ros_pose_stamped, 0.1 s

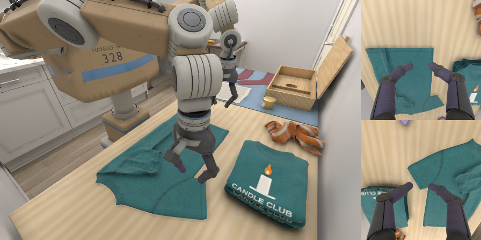R 540 -218 139, 0 0 -100, -100 0 0, 33, tips 0 -26 146, 0 24 146. L 459 142 138, -1 0 -100, 100 0 -1, 33, tips 0 25 146, 0 -24 146. Base. Camera 665 -438 468, -47 67 -57, 82 57 -1
right_pose: {position: {x: 0.5402, y: -0.2179, z: 0.1392}, orientation: {x: -0.708, y: 0.706, z: -0.001, w: 0.000}}
right_gripper: {position: 0.0333}
right_thumb: {thumb_x: 0.0000, thumb_y: -0.0255, thumb_z: 0.1458}
right_index: {index_x: 0.0000, index_y: 0.0244, index_z: 0.1463}
left_pose: {position: {x: 0.4589, y: 0.1421, z: 0.1380}, orientation: {x: -0.708, y: -0.706, z: 0.001, w: 0.003}}
left_gripper: {position: 0.0325}
left_thumb: {thumb_x: 0.0000, thumb_y: 0.0249, thumb_z: 0.1460}
left_index: {index_x: 0.0000, index_y: -0.0243, index_z: 0.1463}
base: {forward: 0.0000, left: 0.0000, turn_left: 0.000}

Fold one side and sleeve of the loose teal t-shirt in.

right_pose: {position: {x: 0.5414, y: -0.2175, z: 0.1393}, orientation: {x: -0.707, y: 0.707, z: 0.000, w: 0.000}}
right_gripper: {position: 0.0335}
right_thumb: {thumb_x: 0.0000, thumb_y: -0.0259, thumb_z: 0.1465}
right_index: {index_x: 0.0000, index_y: 0.0245, index_z: 0.1462}
left_pose: {position: {x: 0.4594, y: 0.1422, z: 0.1379}, orientation: {x: -0.708, y: -0.706, z: 0.000, w: 0.003}}
left_thumb: {thumb_x: 0.0000, thumb_y: 0.0251, thumb_z: 0.1461}
left_index: {index_x: 0.0000, index_y: -0.0246, index_z: 0.1464}
base: {forward: 0.0141, left: -0.0008, turn_left: -0.002}
